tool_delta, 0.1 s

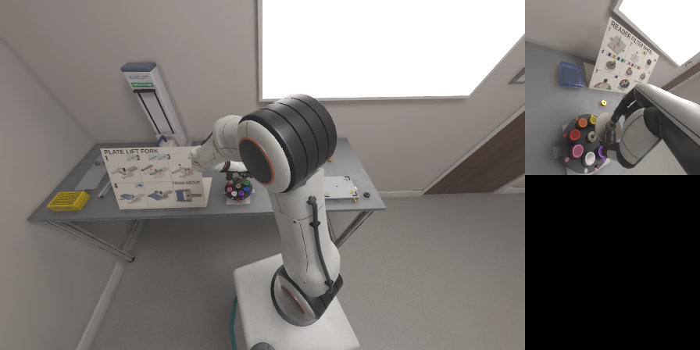R -102 650 538, 4 100 3, 67 -5 74, 7, tips 24 45 154, 25 84 156, 9 64 89, -14 60 80, -31 60 73. Base. Camera 766, 0 76 65, 100 0 0

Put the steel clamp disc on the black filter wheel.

R512488515501501500493t501507497i501493497m500500500r500500500l501500500 B500500500
